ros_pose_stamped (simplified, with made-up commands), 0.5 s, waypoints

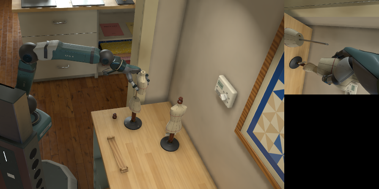R 268 -572 358, -29 -71 -64, 93 -38 0, 47, tips 15 15 124, 21 78 125, 4 77 125. Base. Camera -915 -901 1330, 74 20 -64, 34 -94 10
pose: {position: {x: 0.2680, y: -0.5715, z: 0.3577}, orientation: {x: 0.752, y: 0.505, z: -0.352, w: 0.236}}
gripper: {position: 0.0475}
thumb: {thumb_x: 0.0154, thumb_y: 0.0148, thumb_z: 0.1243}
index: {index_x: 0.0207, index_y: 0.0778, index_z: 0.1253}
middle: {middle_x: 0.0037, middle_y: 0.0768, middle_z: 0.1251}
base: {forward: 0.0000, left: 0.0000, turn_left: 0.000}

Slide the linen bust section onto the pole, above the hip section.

pose: {position: {x: 0.3261, y: -0.5309, z: 0.3968}, orientation: {x: 0.722, y: 0.548, z: -0.337, w: 0.255}}
gripper: {position: 0.0330}
thumb: {thumb_x: 0.0155, thumb_y: 0.0388, thumb_z: 0.1193}
index: {index_x: 0.0202, index_y: 0.0615, index_z: 0.1224}
middle: {middle_x: 0.0041, middle_y: 0.0690, middle_z: 0.1238}
base: {forward: 0.0002, left: 0.0000, turn_left: 0.000}
